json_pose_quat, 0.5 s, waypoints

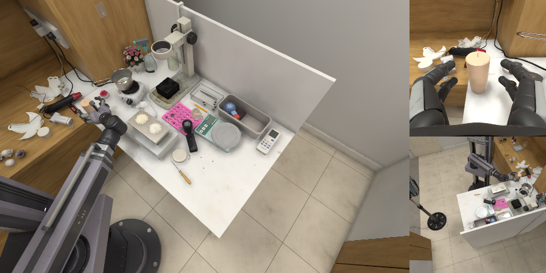R 30 640 91, -70 67 -27, 69 72 0, 83, tips 18 -49 147, 18 50 147, -18 50 147, -18 -50 147. Camera 541 -26 886, 4 50 -87, 100 -8 0
{"arm": {"position": [0.030, 0.640, 0.091], "rotation": [0.562, -0.297, -0.739, -0.226], "gripper": 0.083, "thumb": [0.018, -0.049, 0.147], "index": [0.018, 0.050, 0.147], "middle": [-0.018, 0.050, 0.147], "ring": [-0.018, -0.050, 0.147]}}

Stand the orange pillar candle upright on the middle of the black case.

{"arm": {"position": [0.015, 0.654, 0.083], "rotation": [0.547, -0.299, -0.750, -0.222], "gripper": 0.074, "thumb": [0.018, -0.048, 0.146], "index": [0.018, 0.045, 0.147], "middle": [-0.018, 0.044, 0.147], "ring": [-0.018, -0.045, 0.147]}}
